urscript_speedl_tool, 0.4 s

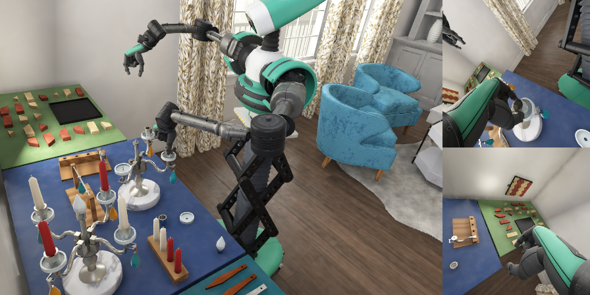R -348 476 1348, -1 100 -5, -96 1 29, 24, tips 15 20 124, 15 74 125, 6 44 74, -10 41 66, -22 40 59. L -141 626 977, -4 100 0, 18 1 -98, 13, tips 14 -28 124, 15 -66 126, 6 -45 63, -10 -42 56, -22 -42 51. Base. Camera 891, 5 52 85, 100 -9 0

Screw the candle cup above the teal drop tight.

speedl(in_tool([0.000, 0.000, 0.000, 0.00, 0.00, 0.00]), a=5) # right
rq_move(192) # right
set_thumb([0.000, 0.000, 0.000]) # right
set_index([0.000, 0.000, 0.000]) # right
set_middle([0.000, 0.000, 0.000]) # right
set_ring([0.000, 0.000, 0.000]) # right
set_little([0.000, 0.000, 0.000]) # right
speedl(in_tool([-0.001, 0.002, 0.000, 0.00, -0.02, 0.70]), a=5) # left
rq_move(254) # left
set_thumb([0.000, 0.000, 0.000]) # left
set_index([0.000, 0.000, 0.000]) # left
set_middle([0.000, 0.000, 0.000]) # left
set_ring([0.000, 0.000, 0.000]) # left
set_little([0.000, 0.000, 0.000]) # left
set_base([0.000, 0.000, 0.000])
